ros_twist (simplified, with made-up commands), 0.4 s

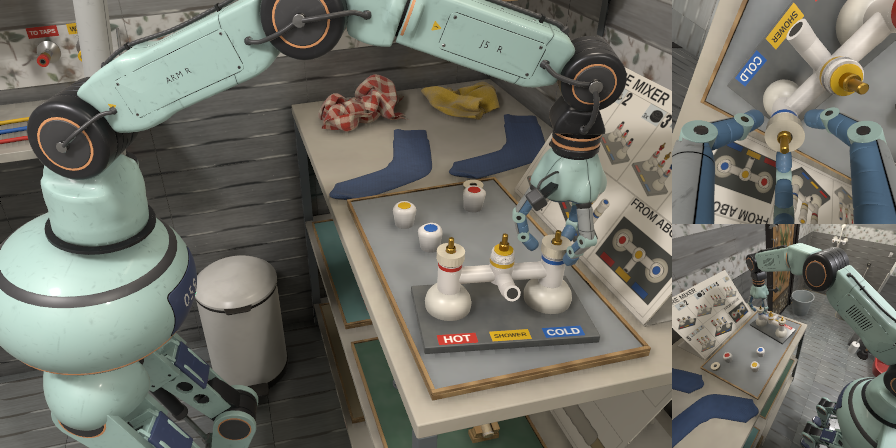R 646 -91 131, -1 0 -100, -28 96 1, 47, tips 0 -32 146, 28 16 146, -27 16 146. Base. Camera 366 -806 645, -4 84 -54, 100 1 -6

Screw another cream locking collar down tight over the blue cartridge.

twist: {linear: {x: 0.000, y: 0.000, z: 0.000}, angular: {x: 0.01, y: -0.02, z: 1.99}}
gripper: {position: 0.036}
thumb: {thumb_x: 0.000, thumb_y: 0.010, thumb_z: 0.000}
index: {index_x: -0.009, index_y: -0.006, index_z: 0.000}
middle: {middle_x: 0.012, middle_y: -0.003, middle_z: 0.000}
cmd_vel: {linear: {x: 0.000, y: 0.000}, angular: {z: 0.000}}
